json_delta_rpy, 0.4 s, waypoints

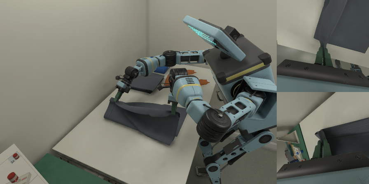R 760 2 109, 48 49 -73, -29 -69 -66, 7. L 415 209 188, 4 9 -100, -38 -92 -10, 4. Base. Camera 545 1013 839, 6 -83 -55, -100 -5 -2

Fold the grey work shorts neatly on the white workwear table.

{"right": {"position": {"x": -8.3, "y": -21.4, "z": -12.3}, "rotation": {"roll": 3.1, "pitch": -1.2, "yaw": 0.0}, "grip": 0.07}, "left": {"position": {"x": -18.7, "y": -50.3, "z": -6.9}, "rotation": {"roll": 0.3, "pitch": -0.1, "yaw": 0.0}, "grip": 0.00}, "base": {"forward": 0.7, "left": 0.5, "turn_left": 0.0}}
